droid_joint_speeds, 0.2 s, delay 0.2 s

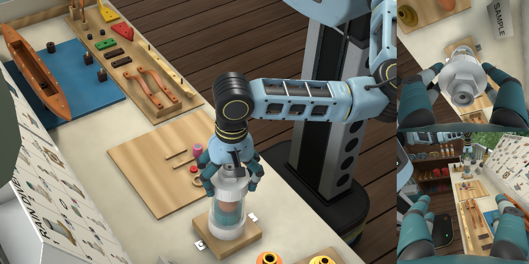R joints -29 56 54 117 -47 93 -148, 336 -315 332, 20 89 -41, 97 -23 -2, 112, tips 19 -66 131, 19 66 131, -19 66 131, -19 -66 131. L joints 67 52 -61 84 -105 99 2, 532 325 170, 0 0 -100, 91 -42 0, 65, tips 19 40 132, 19 -41 131, -19 -42 131, -19 43 132. Torso joints 703. Base. Camera 1013 951 1080, -39 -60 -70, -84 55 0

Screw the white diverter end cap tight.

[0.00, 0.00, 0.01, 0.01, 0.00, 0.00, 0.00, 0.00, 0.000, 0.000, 0.000, 0.000, 0.000, 0.000, 0.000, 0.000, 0.000, 0.000, 0.000, 0.000, 0.05, 0.04, -0.08, 0.03, 0.05, -0.06, -1.68, 0.58, 0.001, -0.092, -0.020, 0.000, 0.129, -0.035, 0.000, 0.135, -0.035, 0.000, -0.135, -0.029, 0.000, 0.000, 0.000, 0.00]
